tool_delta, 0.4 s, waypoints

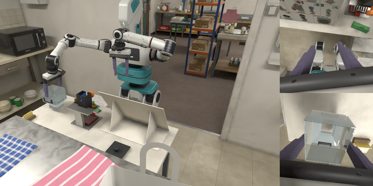R -631 657 1209, -21 97 10, -42 0 -91, 109. L -123 492 1156, 0 100 0, -98 0 19, 66. Base. Camera 810, 0 48 88, 100 0 0

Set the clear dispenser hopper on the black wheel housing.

R518504428490500460490 L500500500 B500500500
